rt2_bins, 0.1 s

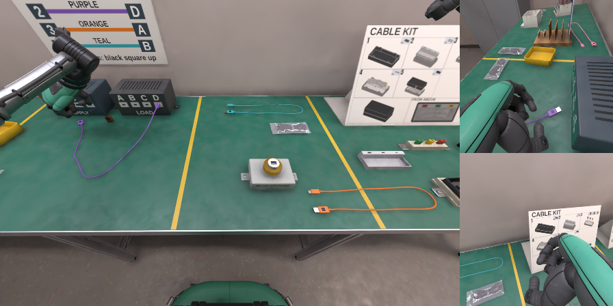R 550 -335 325, 26 33 -90, 78 -63 0, 11, tips 17 29 106, 17 65 107, 6 43 74, -10 40 66, -21 39 60. L 650 496 78, 39 22 -89, 52 -86 1, 11, tips 18 -29 106, 18 -66 108, 7 -44 74, -10 -40 66, -21 -39 60. Base. Head 0 35. Camera 192 0 389, 65 0 -76, 0 -100 0

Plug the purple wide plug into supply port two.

0 128 128 128 128 128 128 226 128 128 128 128 128 128 128 128 128 128 128 128 128 128 128 126 133 120 129 128 136 226 128 128 128 128 128 128 128 128 128 128 128 128 128 128 128 128 128 128 128 128
